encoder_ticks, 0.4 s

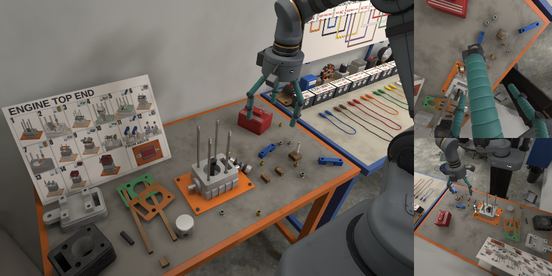R joints 63 -65 27 96 -18 67 -1, 506 -125 217, 0 0 -100, -26 -97 0, 128. Torso joints 790. Base. Camera 35 383 684, 65 -39 -65, -50 -86 2
2766,1303,2350,3143,1838,2812,2035,128,790,0,0,2048

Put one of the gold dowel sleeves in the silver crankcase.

2779,1292,2356,3154,1846,2787,2047,88,791,0,0,2048
